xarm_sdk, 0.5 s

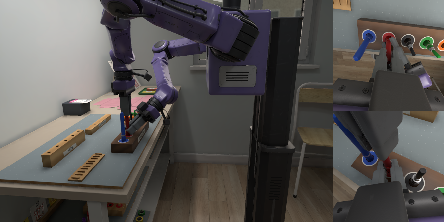R 422 54 868, 64 51 -57, 62 -79 0, 14. L 429 59 941, 0 0 -100, -8 -100 0, 11. Base. Camera 158 915 1183, 13 -96 -26, -99 -13 -3
right.set_servo_cartesian([421.8, 53.8, 867.9, -180.0, -55.0, 38.3])
right.set_gripper_position(125)
left.set_servo_cartesian([428.9, 59.1, 941.1, -179.9, -0.1, -4.8])
left.set_gripper_position(104)
base.move(0.0, 0.0, 0.0)

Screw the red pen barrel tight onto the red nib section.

right.set_servo_cartesian([422.0, 54.0, 867.6, -179.9, -54.8, 38.2])
right.set_gripper_position(3)
left.set_servo_cartesian([429.1, 59.2, 940.7, -179.9, 0.0, -69.5])
left.set_gripper_position(59)
